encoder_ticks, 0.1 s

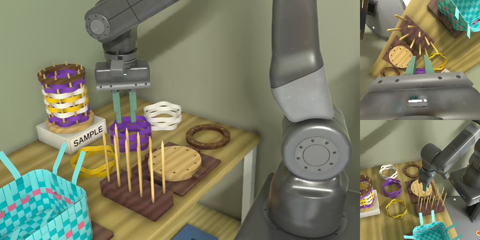R joints -14 19 100 1 60 68, 454 34 203, 2 2 -100, 82 57 3, 20. Torso joints 462. Camera -23 680 613, 41 -78 -47, -89 -45 -4
1890,2264,3183,2059,2727,2827,20,462

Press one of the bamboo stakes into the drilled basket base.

1887,2269,3192,2057,2709,2830,20,462
